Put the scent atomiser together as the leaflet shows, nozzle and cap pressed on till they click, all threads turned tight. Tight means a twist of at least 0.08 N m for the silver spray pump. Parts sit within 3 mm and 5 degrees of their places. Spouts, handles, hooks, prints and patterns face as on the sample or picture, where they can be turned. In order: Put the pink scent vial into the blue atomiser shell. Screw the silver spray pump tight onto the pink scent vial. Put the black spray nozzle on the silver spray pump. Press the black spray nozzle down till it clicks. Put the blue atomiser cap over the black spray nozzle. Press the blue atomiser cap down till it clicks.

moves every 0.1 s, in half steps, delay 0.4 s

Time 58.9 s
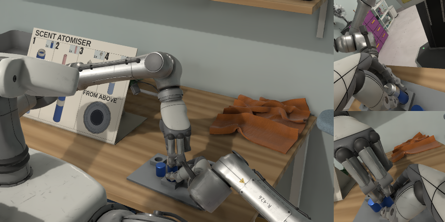C528 R497689524434551555564500577011t515531634i516568635m507548567r489546560e570672411 L496678524500600500463500593025t515470635i526428636m507429636r489456568e405635546

Rt503536485 L497498497501396498500i500498500
Rt503536485 L500498494499396497500r500500502
Rt503536485 L500496494499396496500i500501500
Rt503536485 L499498496501394496500r500500502
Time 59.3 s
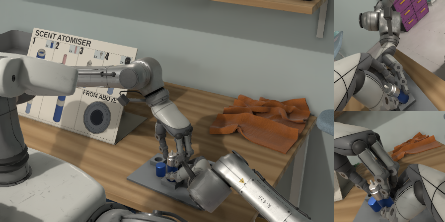C528 R497689524434551555564500577011t515531634i516568635m507548567r489546560e570672410 L495678525498600501409498542032t515473635i526424636m507425636r489456568e389631548

Rt503536485 L501498496501398498500t501496500i500503500m500503500r500500502
Rt503536485 L501496496501414498500t501494500i500506500m500506500
Rt503536485 L501496498503446499500t501494500i500506500
Rt503536485 L499498497503498499500t501495500i500506500m500506500
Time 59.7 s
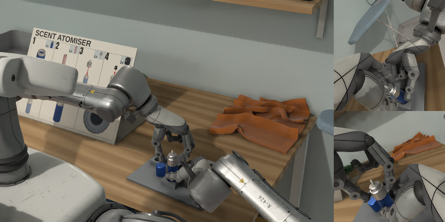C528 R497689524434551555564500577011t515531634i516568635m507548567r489546560e570672410 L495678524499600500403499475033t515474635i526425636m507425636r489456570e387634548

Rt503536485 L498500499502546501500t500500499i500501500m500506500
Rt503536485 L496500501500582500500t500496499i499503499m500502499
Rt503536485 L496500499500600500500t501491497i499504498m500503498r500500498
Rt503536485 L498498499500606500500t501486497i499507498m500503498r500500497
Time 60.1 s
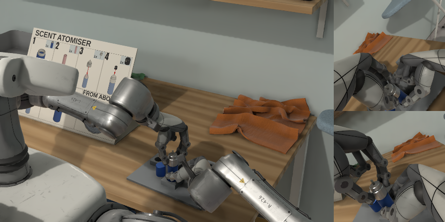C528 R497689524434551555564500577011t515531634i516568635m507548567r489546560e570672410 L496678524500600500416500446024t515470635i526430636m507430636r489456571e394636547

Rt503536485 L498498499498604499500t501486497m500504498r500500497
Rt503536485 L499498502498604499500t501488497m500505498r500500497
Rt503536485 L500498500498604499500t501489497r500500497
Rt503536485 L499496497498606499500t501489497i498508498r500500497
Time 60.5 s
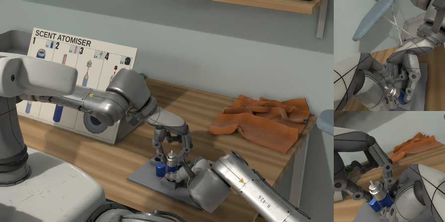C528 R497689524434551555564500577011t515531634i516568635m507548567r489546560e570672410 L496678524499600501401499517022t515468634i526430635m507431635r489456569e385631548

Rt503536485 L499496497498606499500t500492498i499506499m500504499
Rt503536485 L499498496497590501500t500497500i500502500m500501500r500500501
Rt503536485 L499498496499568502500t500501500i501500500m500499500r500500502
Rt503536485 L499498497501538503500i500499500
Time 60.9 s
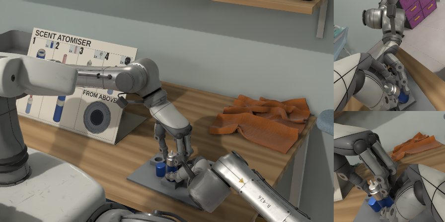C528 R497689524434551555564500577011t515531634i516568635m507548567r489546560e570672411 L496678525501600501442500581021t516468634i526430636m507431635r489456566e394631547

Rt502536485 Li500499500m500499500
Rt502536485 L496498499t500501500i500498500m500499500
Rt502536485 L496498499500500500500t500503500i500497500m500497500
Rt502536485 Lt499505500i500496500m500495500
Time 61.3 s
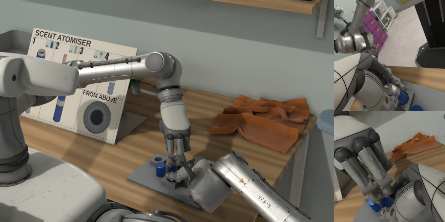C528 R497689524434551555564500577011t515531634i516568635m507548567r489546560e570672411 L496678524500600500480500598025t515470634i527428636m507430635r489456567e408633545

Rt502536485 Lt500503500
Rt502536485 Lr500500501
Rt502536485 L498498499500494500500r500500502
Rt502536485 L498498499500472500500i499501500r500500503
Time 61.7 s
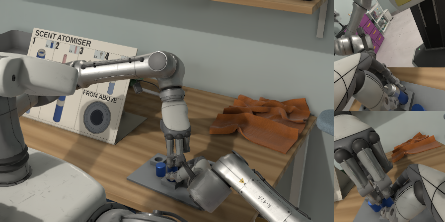C528 R497689524434551555564500577011t515531634i516568635m507548567r489546560e570672410 L496678524500600500480500598030t515472634i527426636m507427635r489456567e408633545

Rt502536485 L498498499500446500500i499501499m500501500
Rt502536485 L496498499501420498500r500500502e428484512
Rt502536485 L496498499501400498500
Rt502536485 L496496499501396498500
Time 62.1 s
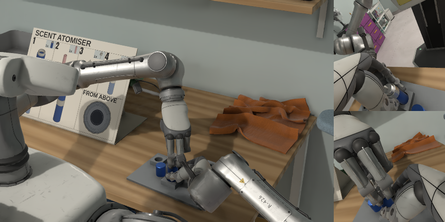C528 R497689524434551555564500577011t515531634i516568635m507548567r489546560e570672410 L496678524500600500471500596033t515474634i526424636m507424636r489456569e406633546

Rt502536485 L499498497501400498500
Rt502536485e497500501 L500498494499402497500e463520502
Rt502536485e503490503 L500496494499402496500e485552499
Rt502536485 L499498497501398496500
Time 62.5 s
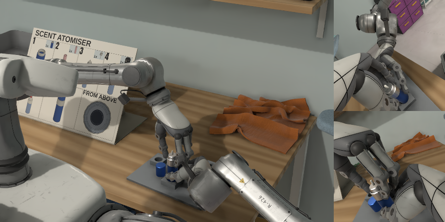C528 R497689524434551555564500577011t515531634i516568635m507548567r489546560e570672410 L495678525499600501417498556032t515474634i526425635m507425636r489456571e389628548

Rt502536485 L499498497501394498500t500499500m500501500
Rt502536485 L501498496501406498500t501495500i500503500m500505500
Rt502536485 L503496497503426499500i500504500m500505500
Rt502536485 L501496498502472501500t501495500i500504500m500506500
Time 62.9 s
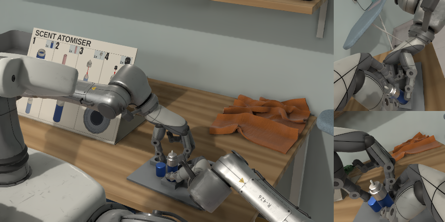C528 R497689524434551555564500577011t515531634i516568635m507548567r489546560e571671411 L495678524499600499403499475032t515474634i526425635m507425636r489456571e386634548

Rt502536485 L499498497502524501500t500498500i500504500m500506500
Rt502536485 L498500499502566501500t500500499i500504500m500501499
Rt502536484 L498500499500594500500t500496499i500501500m500502499
Rt502536484 L498500499498604499500t501491498i499501499m500503498r500500498
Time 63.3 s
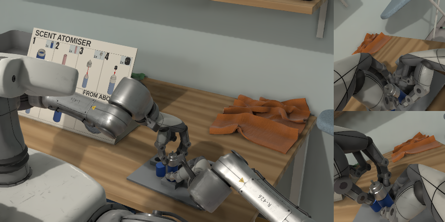C528 R497689524434550555564500577011t515531634i516568635m507548567r489546560e571671411 L496678524500600499419500442024t515470635i526429635m507430636r489456571e394637547

Rt502536484 L497498501499604497500t501487497i499503499m500505498r500500497
Rt502536485 L497498501499604497500t501488497i499504499m500506498r500500497
Rt502536485 L500498500498604499500t501489497i499505499r500500497
Rt502536485 L501496498498606499500t500490498r500500497
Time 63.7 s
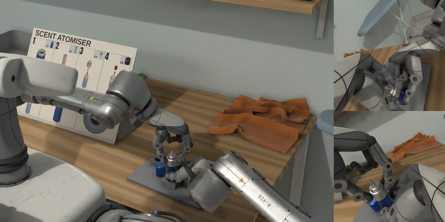C528 R497689524434551555564500577011t515531634i516568635m507548567r489546560e571671411 L496678524499600500400499496023t515469634i526429635m507431635r489456571e386633548

Rt502536485 L501496496498608499500t500490498r500500497
Rt502536485 L501496496500598500500t500495499i500503499m500503499r500500499
Rt502536485 L499496496499580502500t500500499i500499500m500499500r500500502
Rt502536485 L499496496499540502500
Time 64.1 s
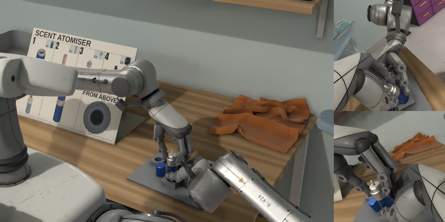C528 R497689524434551555564500577011t515531634i516568635m507548567r489546560e571671411 L496678525500600501427500568022t516468634i525429635m507430635r489456567e392631548

Rt502536485 L499498497499488502500t500500499i500499500m500499500e493492502
Rt502536485 L496498499502442501500t500501500i500499500m500499500
Rt502536485 L494498500502410501500i500498500m500499500
Rt502536485 L496498499500396500500t500503500i500496500m500497500
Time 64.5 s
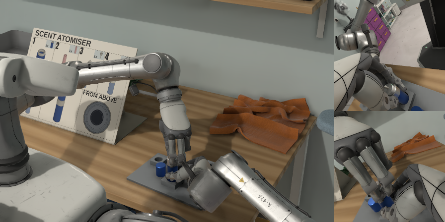C528 R497689524434551555564500577011t515531634i516568635m507548567r489546560e571671411 L496678524500600500471500596025t515470634i525428635m507429636r489456567e406634545

Rt502536485 L497498497499396497500t500502500i500498500
Rt502536485 L497498497499400497500m500497500r500500501
Rt502536485e497500501 L498498495499402497500t500501501r500500502e472532501
Rt501536485 L499498496501400498500r500500503
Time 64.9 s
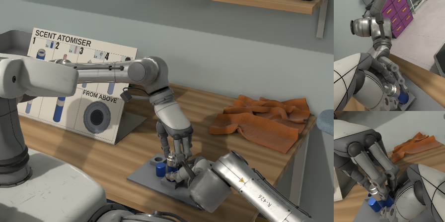C528 R497689524434551555564500577011t515531634i516568635m507548567r489546560e571671411 L496678525499600501418498557029t515471634i525425635m507427636r489456568e392630548

Rt501536485 L501498498501396498500t500501500
Rt501536485 L501498496503398499500t500498500i500502500m500503500r500500502
Rt501536485 L501498496503412499500t501494500i500505500m500506500
Rt501536485 L501498498503442499500t501495500
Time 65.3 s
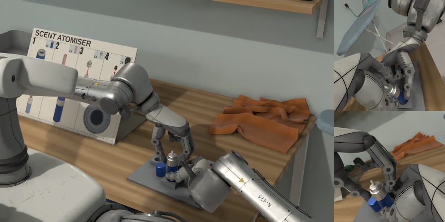C528 R497689524434551555564500577011t515531634i516568635m507548567r489546560e571671411 L496678524499600499401499486032t515473634i525425635m507425636r489456570e385633548

Rt501536485 L498498499503492499500t501495500i500505500m500506500
Rt501536485 L498498499502542501500t500501500i500502500m500501500
Rt501536485 L496500499500580500500t500495499m500503499r500500499
Rt501536485 L496500499500600500500t501490498i499503499m500504498r500500497
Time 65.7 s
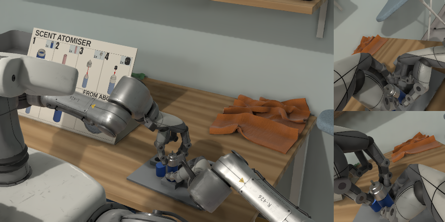C528 R497689524434551555564500577011t515531634i516568635m507548567r489546560e571671411 L496678524500600500421500439024t515470635i526429635m507430636r489456571e394637547

Rt501536485 L498498499498604499500t501487496i499505498m500506497
Rt501536485 L500498500498604499500t501488496r500500497
Rt501536485 L500498500498604499500t501488497i499506499m500507498r500500497
Rt501536485 L500496500498604499500t501488497r500500497
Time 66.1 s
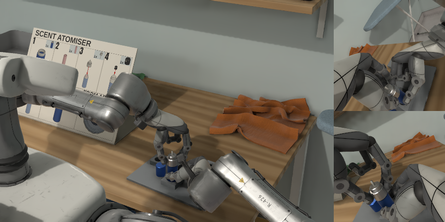C528 R497689524434551555564500577011t515531634i516568635m507548567r489546560e571671411 L495678524499600501400499495023t515469634i525430636m507430636r489456570e386634548

Rt501536485 L501496498498606499500t501488498i499507499r500500497
Rt501536485 L501496496498606499500t501491498i500505499m500506498
Rt501536485 L499496496498592499500t500496499i500502499m500502499r500500501
Rt501536485 L499496497497568501500t500500499i500499500m500499500
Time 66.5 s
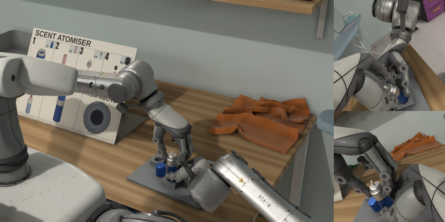C528 R497689524434551555564500577011t515531634i516568635m507548567r489546560e571671411 L496678525499600501425499567022t516468634i525430636m507430636r489456566e390630548

Rt501536485 L499496497499518502500
Rt501536485 L499498497501466503500t500501500i500499500m500499500
Rt501536485 L496498499502426501500i500498500m500499500e436490511
Rt501536485 L494498498500404500500t500502500i500497500m500497500
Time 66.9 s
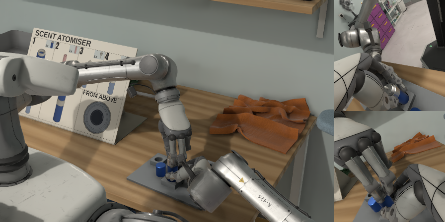C528 R497689524434551555564500577011t515531634i516568635m507548567r489546560e571671411 L496678524500600499474501596024t515470634i526429636m507430636r489456566e406634546

Rt501536485 L496498499501396498500t500503500i499496500m500496500
Rt501536485 L496498499501398498500i500497500r500500501
Rt501536485e501500503 L498496495499402497500m500498499r500500503e457506502
Rt501536485e501500503 L500498494499402497500r500500504e481538500
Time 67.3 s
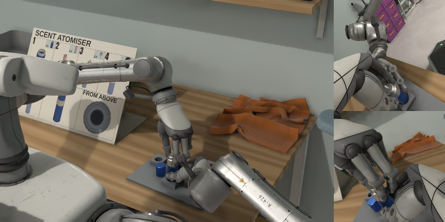C528 R497689524434551555564500577011t515531634i516568635m507548567r489546560e571671411 L496678524499600501425499567028t515471634i526427636m507427636r489456566e394631547

Rt501536485 L499500496501398498500
Rt501536485 L499498497503394499500i500501500r500500502
Rt501536485 L501498498503402499500t501497500i500505499m500504500
Rt501536485 L501496498503420499500t501495500i500507499m500505500
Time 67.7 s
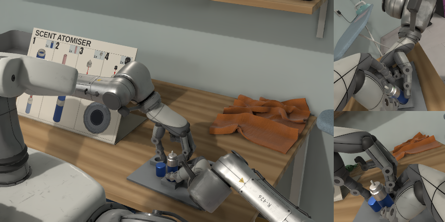C528 R497689524434551555564500577011t515531634i516568635m507548567r489546560e571671411 L496678524499600500400499508033t515473634i526424636m507425635r489456569e385632548

Rt501536485 L501496498503462499500i500506500
Rt501536485 L499498497503514499500t501496500i500504500m500505500
Rt501536485 L496500499500560500500t500501500i500499500m500505500
Rt501536485 L496500499499590502500t500499500i500502500m499500500
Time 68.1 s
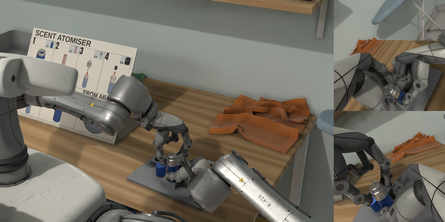C528 R497689524434551555564500577011t515531634i516568635m507548567r489546560e571671411 L496678524500600499419499441027t515471634i526428635m507428635r489456571e394637547

Rt501536484 L498500499500604500500t500495499i499504499m500501499
Rt501536484i506468485 L500498500499606497500t501490498i499506499m500503499r500500497
Rt501536484 L499498502498604499500t501488497i499507498m500505498
Rt501536484 L500498500498604499500t501489497r500500497
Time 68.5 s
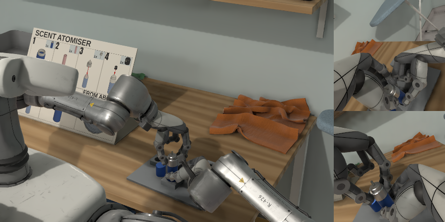C528 R497689524434551555564500577011t515531634i516568635m507548567r489546560e571671411 L496678524499600500401499483025t515471634i526429636m507430635r489456571e388635548

Rt501536485 L501496498498604499500t501489497i499508498m500506498r500500497
Rt500536485 L501496498498608499500t501489497r500500497
Rt500536485 L499496496498602499500t500494499i499504499m500503499r500500499
Rt500536485 L499496496498584499500t500499500i500501500m500501500r500500501
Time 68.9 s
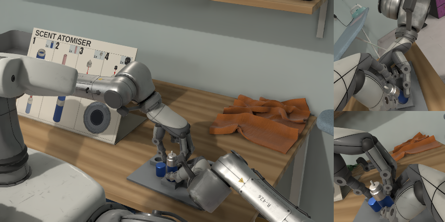C528 R497689524434551555564500577011t515531634i517568635m507548567r489546560e571671411 L496679525499600501418499557022t515468634i526430636m506431635r489456568e388630548

Rt501536485 L499496497499558502500t500501500i500499500m500499500r500500502
Rt501536485 L499496497499530502500i500499500
Rt501536485 Li500499500m500498500
Rt501536485 Lt500501500i500498500
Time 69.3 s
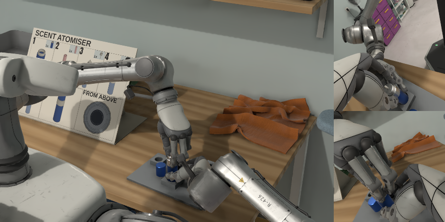C528 R497689524434551555564500577011t515531634i517568635m507548567r489546560e571671411 L496679524501600500467500594023t515469634i526431636m507431635r489456566e404634546

Rt501536485 Lt499503500i500496500m500496500
Rt501536485
Rt501536485 Li500497500r500500501
Rt501536485 Lr500500502
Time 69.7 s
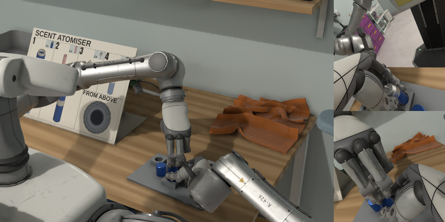C528 R497689524434551555564500577011t515531634i517568635m507548567r489546560e571671411 L496678524500600500480500598026t515471634i526429636m507429635r489456568e408634545

Rt501536485 L498498499500486500500m500499500r500500503
Rt501536485 L498498499500462500500
Rt501536485 L496500499502436501500i499500500r500500502e443492511
Rt501536485 L496498499502410501500
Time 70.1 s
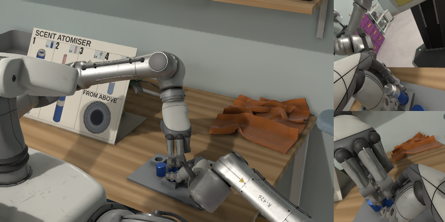C528 R497689524434551555564500577011t515531634i517568635m507548567r489546560e571671411 L496678524500600500478500598032t515473634i526425636m507426635r489456569e408634545

Rt501536485 L496498499501398498500
Rt501536485 L496498499501396498500
Rt501536485 L497498497501398498500
Rt501536485e499500502 L498498495501400496500e470530500
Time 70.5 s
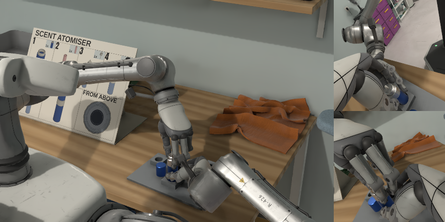C528 R497689524434551555564500577011t515531634i517568635m507548567r489546560e571671411 L496678524499600501438499579033t515473634i526425636m507425635r489456571e397632547

Rt501536485 L499498496501400496500
Rt501536485 L501498498501396496500
Rt501536485 L501498496501400498500t500497500i500504500m500503500
Rt501536485 L501498496503416499500t501495500i500506500m500505500
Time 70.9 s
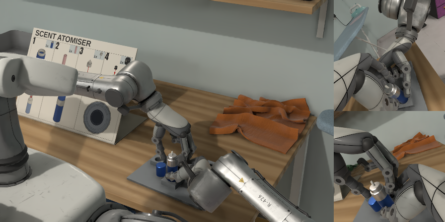C528 R497689524434551555564500577011t515531634i517568635m507548567r489546560e571671411 L495678524498600500400498504033t515473634i525425636m507425635r489456571e385631548

Rt501536485 L501498498503446499500t501495500i500507500m500505500
Rt501536485 L498498499502498501500t501495500i500507500m500505500
Rt501536485 L496498499502546501500t500501500i500502500m500505500
Rt501536485 L496500499502582501500t500498499i500503499m500501499
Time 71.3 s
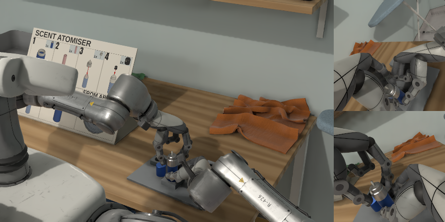C528 R497689524434551555564500577011t515531634i517568635m507548567r489546560e571671411 L496678524500600499419500442026t515471634i525429636m507428635r489456571e393637547

Rt501536485 L496500499500602500500t501493498i499505498m500502499r500500499
Rt501536484 L498498499498606499500t501487497i499506498m500503498r500500497
Rt502536484 L499498502498604499500t501487497i499507498
Rt502536485 L499498502498604499500t501488497m500505498r500500497
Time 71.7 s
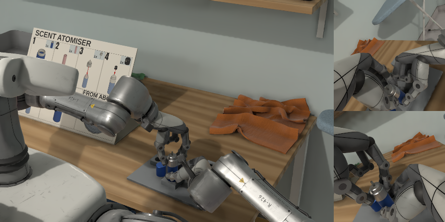C528 R497689524434551555564500577011t515531634i517568635m507548567r489546560e571671411 L496678524499600501405499468024t515471635i526431636m507431636r489456571e389636548

Rt501536485 L500496500498604499500t501489497r500500497
Rt501536485 L501496498498606499500t501489497r500500497
Rt501536485 L501496496498606499500t501492498i499506499m500503499
Rt502536485 L501496496498590499500t500497500i500502500m500501500r500500501
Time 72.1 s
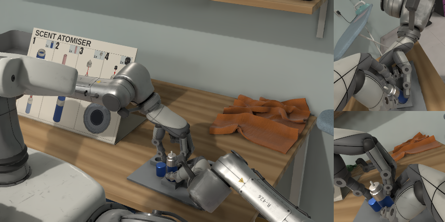C528 R497689524434551555564500577011t515531634i517568635m507548567r489546560e571671411 L496679525499600501415499553022t515469634i526431636m507431635r489456568e387630548

Rt502536485 L499496497499562502500t500501500i500499500m500499500r500500502
Rt502536485 L497498497501512503500
Rt502536485 L499498497502462501500t500501500m500499500
Rt502536485 L496498499500426500500t500501500i500499500m500499500e432490512
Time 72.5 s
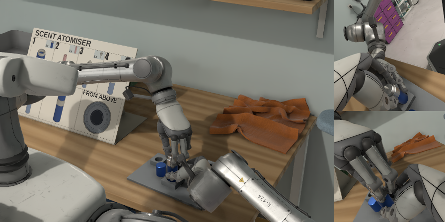C528 R497689524434551555564500577011t515531634i517568635m507548567r489546560e571671411 L496679524501600500469500595023t515470634i526431636m507430635r489456566e403634546

Rt502536485 L496498501500404500500t500503500i500497500m500497500
Rt502536485 L496498501501394498500t499503500i500496500m500496500
Rt502536485 L497498497501394498500t500502500m500497500
Rt502536485e499500502 L498498495499398497500e461518501
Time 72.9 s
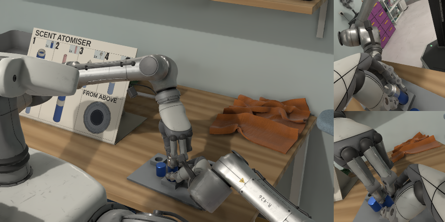C528 R497689524434551555564500577011t515531634i517568635m507548567r489546560e571671411 L496679525499600501439499579026t515471634i526429636m507429635r489456568e399633547

Rt502536485 L500498494499398496500i500498500r500500502e484546498
Rt502536485 L499498496501394496500i500499499r500500503
Rt502536485 L501498496503394499500t500498500i500504499m500501500r500500503
Rt502536485 L501498498503408499500t501495500i500507499m500505500r500500502
